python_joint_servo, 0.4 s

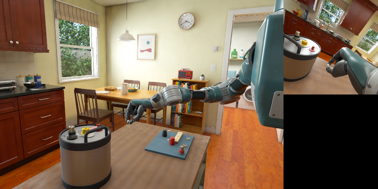R joints 32 55 -53 122 4 -55 77, 555 -140 1042, 43 19 -88, 90 -6 43, 0, tips 16 36 124, 16 56 126, 6 44 69, -10 41 62, -22 40 56. Torso joints 828. Base. Camera 147 521 1310, 46 -87 -19, -88 -47 2
arm.servo_j([0.566, 0.968, -0.926, 2.134, 0.067, -0.968, 1.350])
arm.gripper.move(0.000)
arm.move_thumb(0.016, 0.036, 0.124)
arm.move_index(0.016, 0.056, 0.126)
arm.move_middle(0.006, 0.044, 0.069)
arm.move_ring(-0.010, 0.041, 0.062)
arm.move_little(-0.022, 0.040, 0.056)
torso.move(0.828)
base.move(0.000, 0.000, 0.000)

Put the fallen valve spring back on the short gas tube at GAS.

arm.servo_j([0.673, 0.721, -0.841, 2.043, 0.203, -1.310, 1.578])
arm.move_thumb(0.016, 0.040, 0.123)
arm.move_index(0.017, 0.052, 0.124)
arm.move_middle(0.006, 0.044, 0.070)
arm.move_little(-0.021, 0.040, 0.055)
torso.move(0.826)
